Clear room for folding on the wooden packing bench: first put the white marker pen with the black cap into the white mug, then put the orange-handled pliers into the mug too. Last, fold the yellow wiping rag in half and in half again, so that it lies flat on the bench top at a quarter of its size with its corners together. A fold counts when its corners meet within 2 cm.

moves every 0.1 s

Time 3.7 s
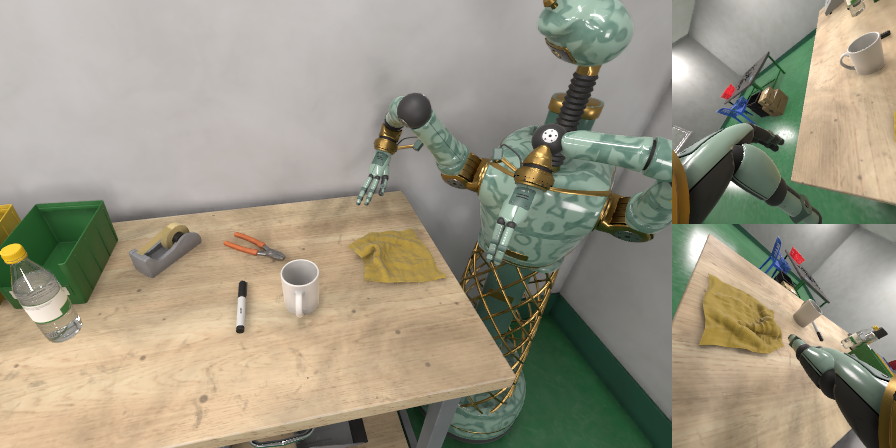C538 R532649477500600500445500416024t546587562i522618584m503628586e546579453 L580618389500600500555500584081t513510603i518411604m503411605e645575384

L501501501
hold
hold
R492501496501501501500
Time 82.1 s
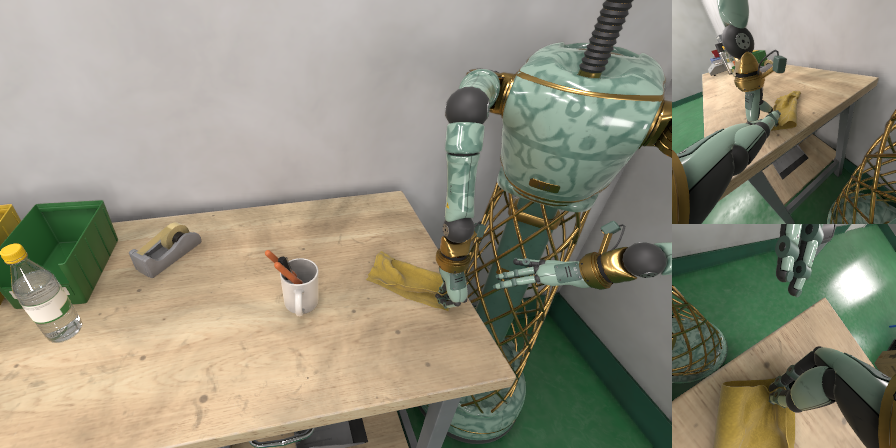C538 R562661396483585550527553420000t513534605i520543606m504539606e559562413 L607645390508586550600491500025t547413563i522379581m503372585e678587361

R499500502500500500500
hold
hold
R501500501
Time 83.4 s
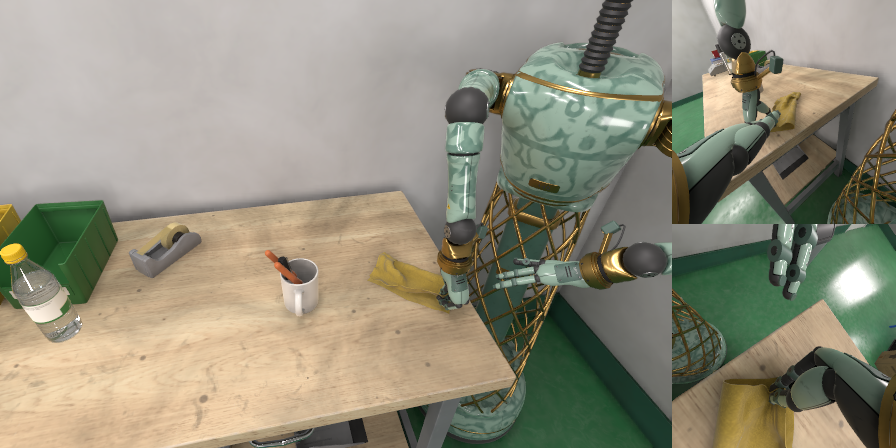C538 R562661394483585550527553420000t513534605i518543606m504539606e559562412 L607645390508586550600491500025t547413563i522379581m503372585e678587361

Rt500491500i499510500m499516501
R501499501t500490499i499514500m500515500
Ri500513499
Rt500496500i500505499m500503499
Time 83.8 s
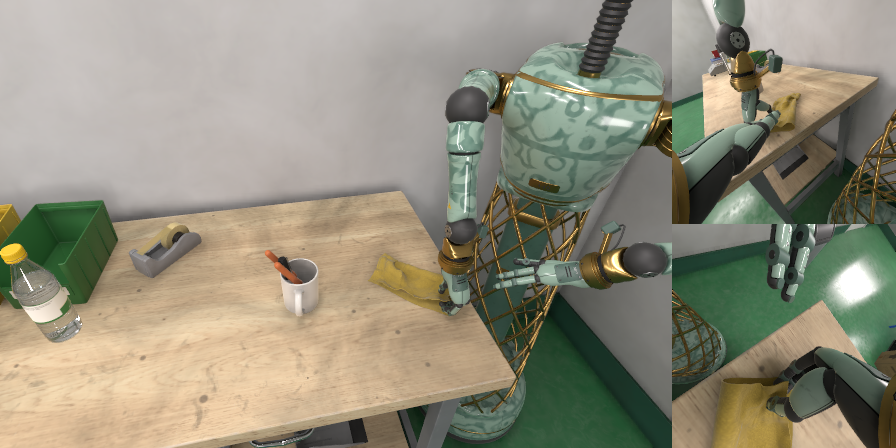C538 R563660394483585550527553420016t512526604i518554606m503554605e559561413 L607645390508586550600491500025t547413563i522379581m503372585e678587361

hold
Ri500498500
hold
Rt500499500i500501500m500501500
R500494500t500495500i500504500m500505500 L501495499498499500500
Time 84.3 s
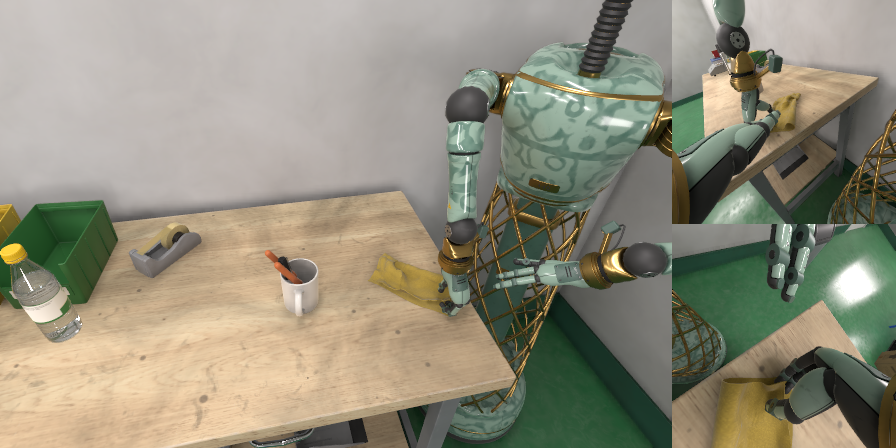C538 R563660394483585550527553420019t513524605i518555605m503555605e559561413 L607644390508587549600491500025t547413563i522379581m503372585e678587361

R501486497 L503487495496498500500
R498481498498498499500 L505478491494497500500
R493481501495495497500 L507470487491496500500
R486484506492492495500 L508465485490495500500
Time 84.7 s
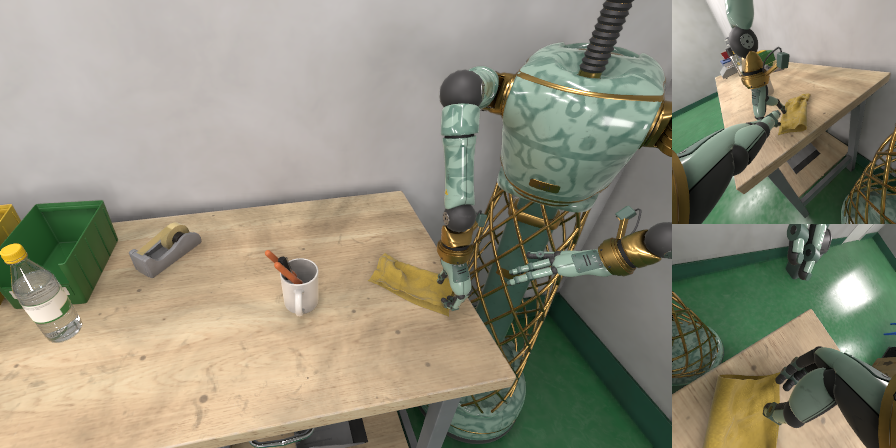C538 R561652392483588545533548419027t512519605i518559605m503559605e556556416 L610634384505592540599492506025t547413563i522379581m503372585e683581361

R480488510490490494500 L508463484490495500500
R477490512490489493500 L508463484490495500500
R477491513490489493500 L508464484489495500500
R477492513489489493500 L508464484489495500500
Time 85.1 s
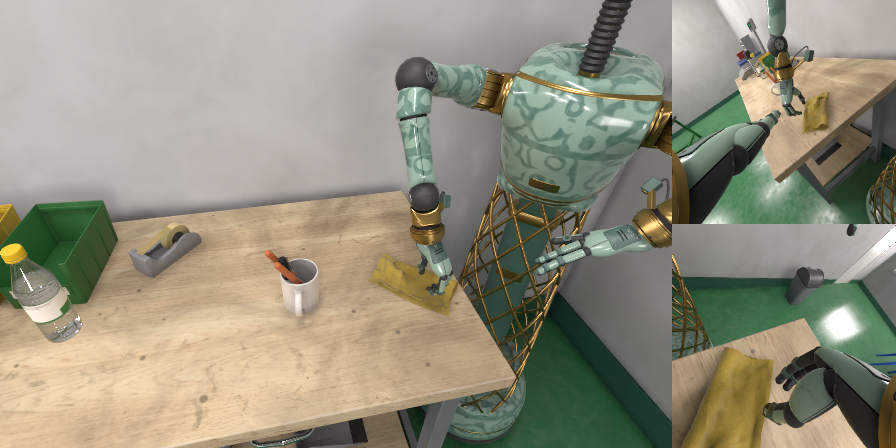C538 R551648396487595528551531419027t512519605i518559605m503559605e539555430 L613618376502597525599494516025t547413563i522379581m503372585e690573364

R478492513489489493500 L509463483489495499500
R478491512489490494500 L509463483490494499500
R477491512490490494500 L509464484490494500500
R478492512491490494500 L508467485490495500500
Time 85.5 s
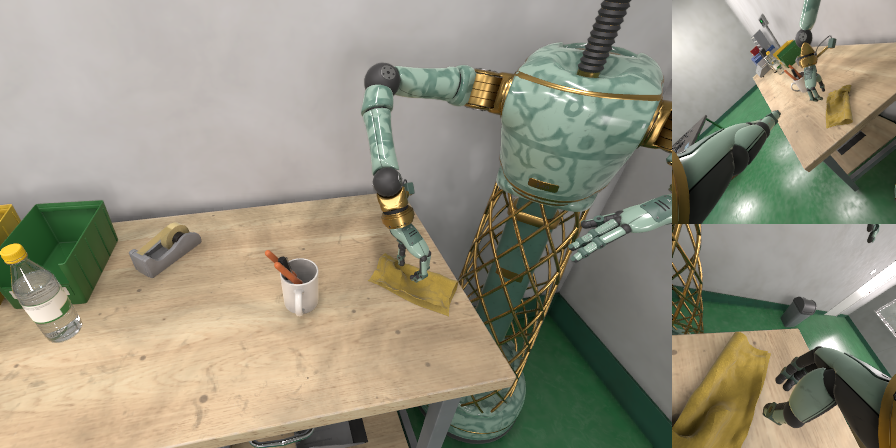C538 R541645401494599511565512425027t512519605i518559605m503559605e527563452 L617602368501600510597497525025t547413563i522379581m503372585e694567367

R481493511491491495500 L507471486491496500500
R486495508493493496500 L506477488493497500500
R490496505495495497500 L505484492495498500500e499498499
R495497503497497498500 L504491496e497501498
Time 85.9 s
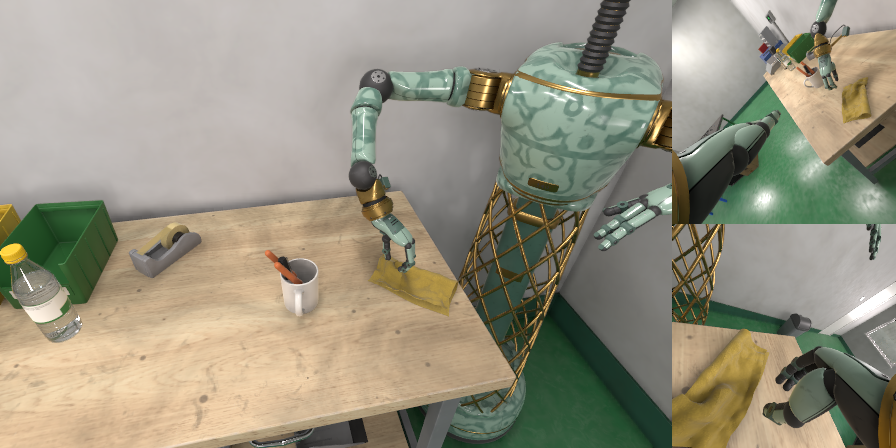C538 R535643403500600500572500431027t512519605i518559605m503559605e525569462 L619593363500600500596500529025t547413563i522379581m503372585e694565367

hold
hold
L501500501
hold
L501500500
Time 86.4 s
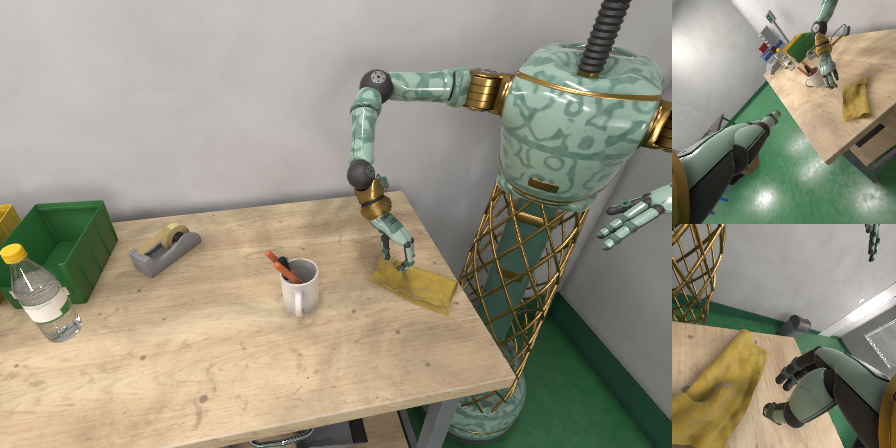C538 R535642403500600500573500431027t512519605i518559605m503559605e525570462 L619592362500600500596500529025t547413563i522379581m503372585e694565367

R502500500 L501500499
R503500500 L501501499
hold
hold
hold
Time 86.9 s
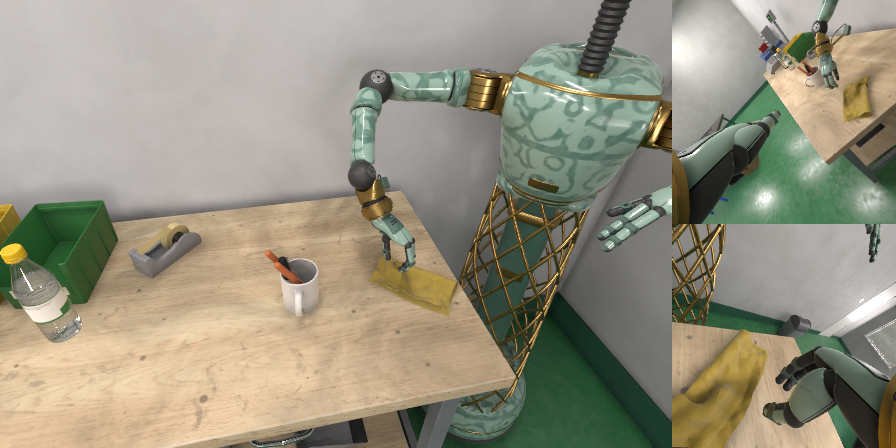C538 R536643403500600500573500431027t512519605i518559605m503559605e525570462 L619592362500600500596499529025t547413563i522379581m503372585e694565367

R511504504500498500500t500493500i500507500m500507500
R523508507500497500500t500489500i500512500m500511500
R535512511500495500500
R544515513500494500500
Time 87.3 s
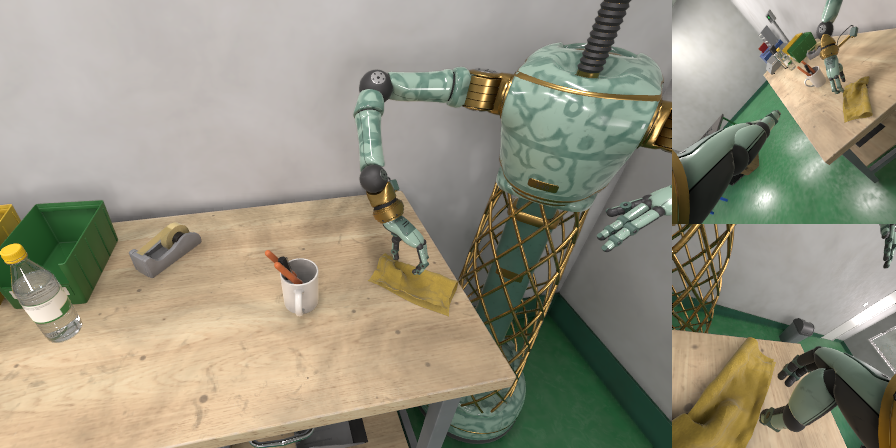C538 R544646406500600500576500435045t512511605i518568606m503568605e525570462 L619592362500600500596499529025t547413563i522379581m503372585e694565367

R546516513500494500500
R543516512500494500500
R532518509500495500500
R519520505
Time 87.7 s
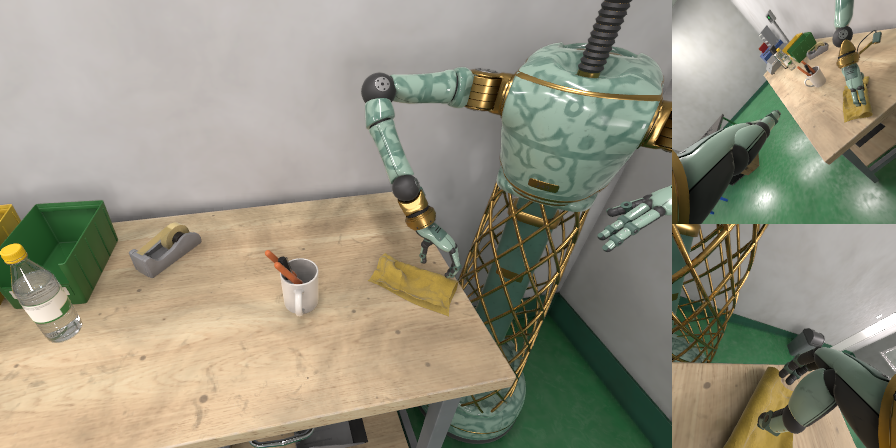C538 R562654410499600500581501442049t512509605i518570605m503570605e526570455 L619592362500600500596500529025t547413563i522379581m503372585e694565367

R507520501500499499500
R500517499
R498514498
R498512497 L501499502
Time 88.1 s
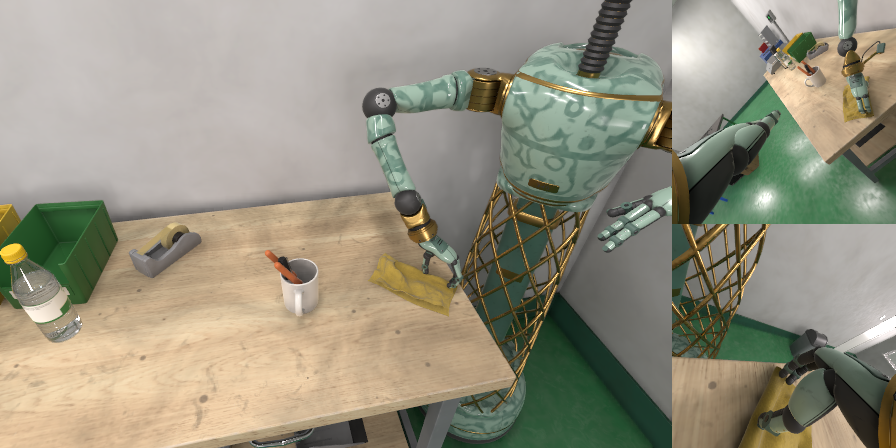C538 R563661409500600500582500442049t512509605i518570605m503570605e527577453 L619592362500600500596499529025t547413563i522379581m503372585e694565367

R499507498
R500502500
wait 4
R500499501
hold
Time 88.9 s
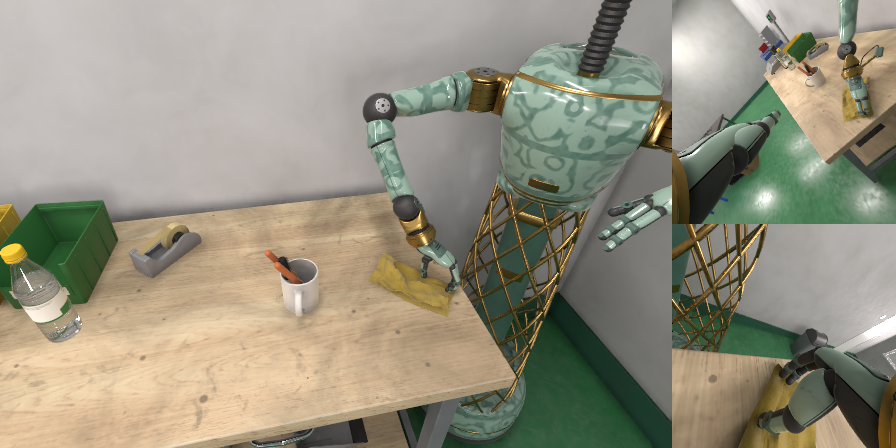C538 R562663409500600500582500442049t512509605i518570605m503570605e527579452 L619592362500600500596500529025t547413563i522379581m503372585e694565367

R500500501
hold
hold
R501491501t500506500i500496500m500496500
R500481502i500489500m500489500
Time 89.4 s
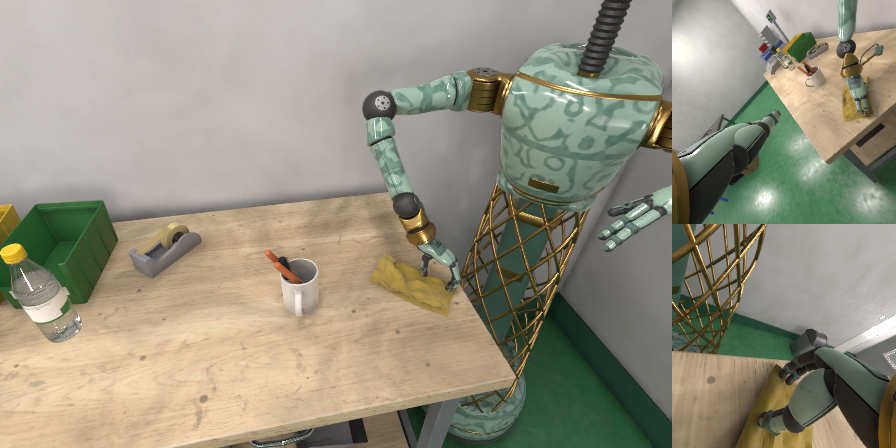C538 R562661409500600500582500442045t512511605i518569605m503569605e527578453 L619592362500600500596500529025t547413563i522379581m503372585e694565367

R494476503t500506500
R487475505t500505500i500495500m500495500
R475482510500499500500t500504500i500497500m500497500
R464492514500498500500t500504500
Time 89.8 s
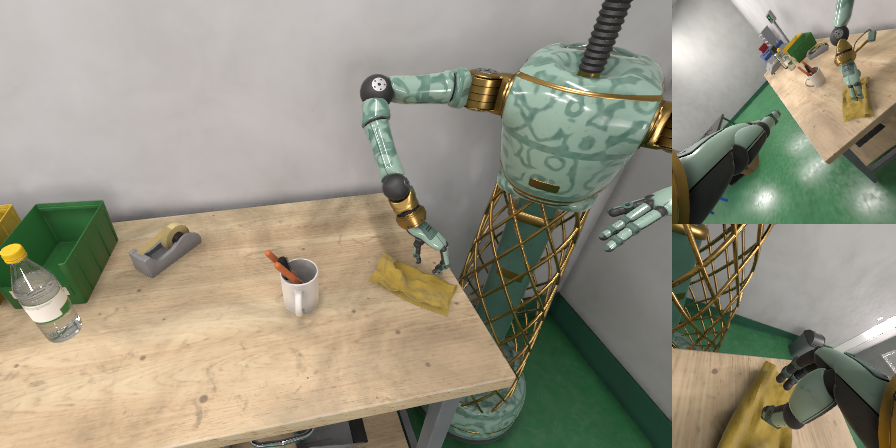C538 R554652411500600500582500443031t513517605i518560606m503560605e525572461 L620592362500600500596500529025t547413563i522379581m503372585e694565367

R459497515t500501500i500498500m500499500
R459498514500499500500t501505499i500495499m500498500
R464498512500499501500t500502500i500499500m501500500
R471498510500499501500i500501500
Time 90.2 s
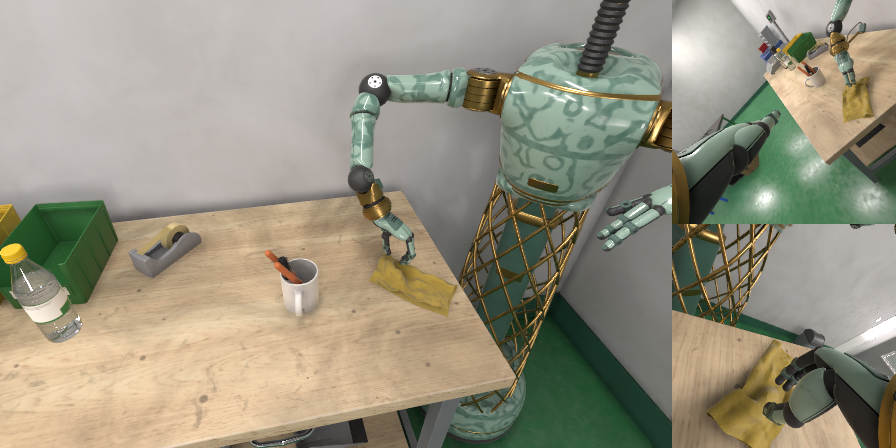C538 R537651417500600499583499444026t513520604i518557605m504559605e525574469 L619592362500600500596499529025t547413563i522379581m503372585e694565367

R478498508i500502500
R485498506500499501500
R493499503
R499500501m499500500
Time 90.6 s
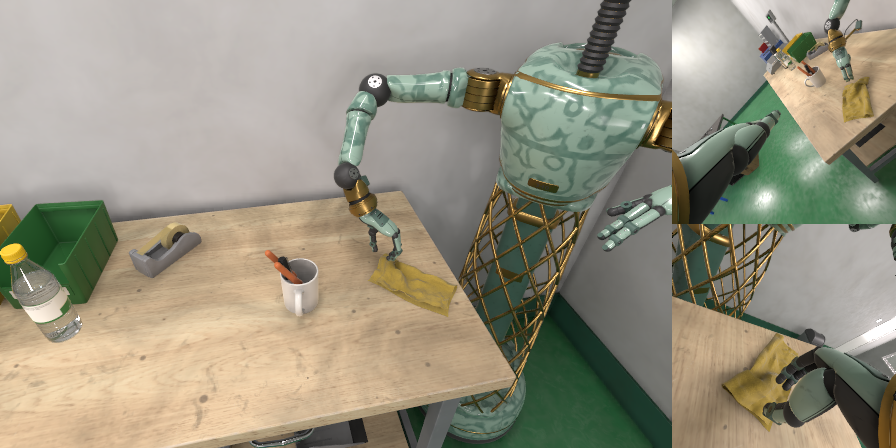C538 R531650419500600499584500445027t513519605i518559605m504559605e525574470 L619592362500600500596499529025t547413563i522379581m503372585e694565367

hold
hold
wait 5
R502509501
R502518501
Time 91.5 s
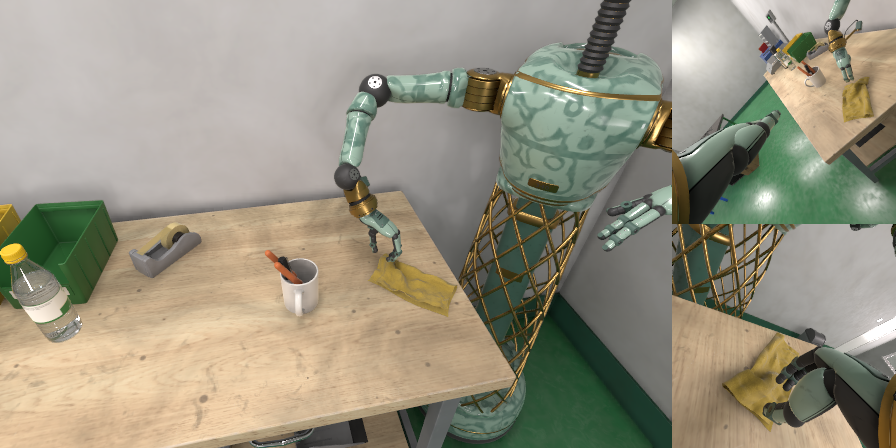C538 R531652419500600499584500445027t513519605i518559605m503559605e525575469 L619592362500600500596499529025t547413563i522379581m503372585e694565367

R502521500
R501522500
R501521501500500500500
R501517501
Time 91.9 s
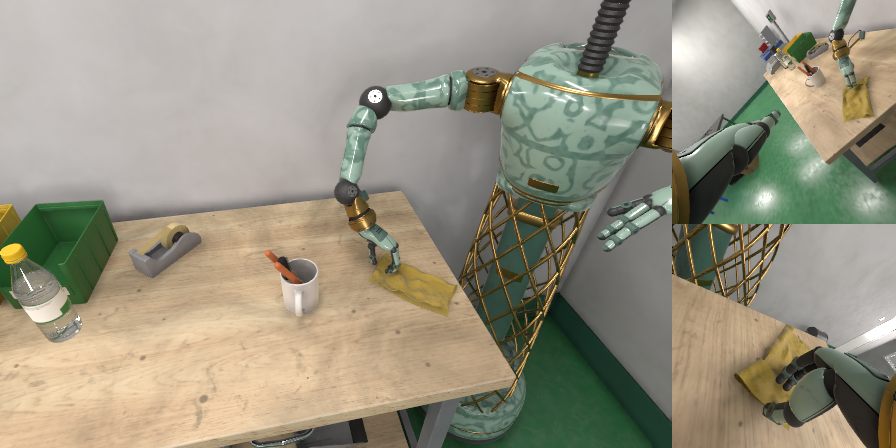C538 R531662419500600500584500445027t513519605i518559605m503559605e526580465 L619592362500600500596499529025t547413563i522379581m503372585e694565367

R501509500
R502503501
R501502501
hold
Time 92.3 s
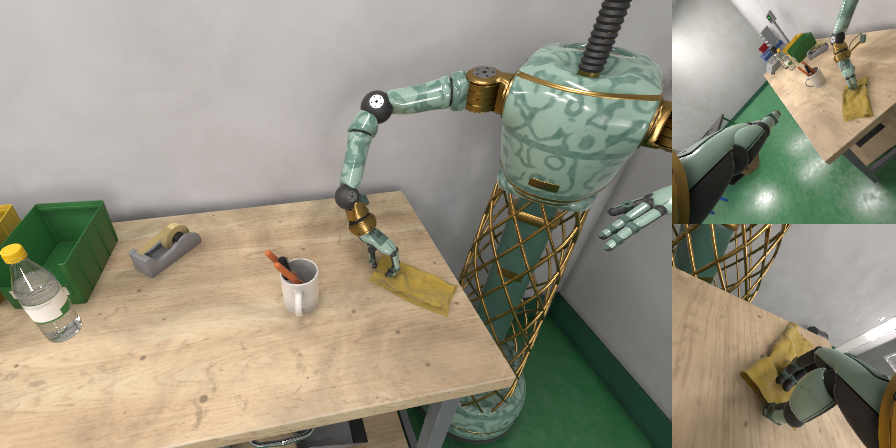C538 R531664419500600499584500445027t513519605i518558605m503559605e526582463 L620592362500600500596500529025t547413563i522379581m503372585e694565367

Rt500505500i500498501m500497501
R502502500t500506500i500497501m500496501
R503502500i500496500m500496500
R502502500t500505500i500495500m500495500
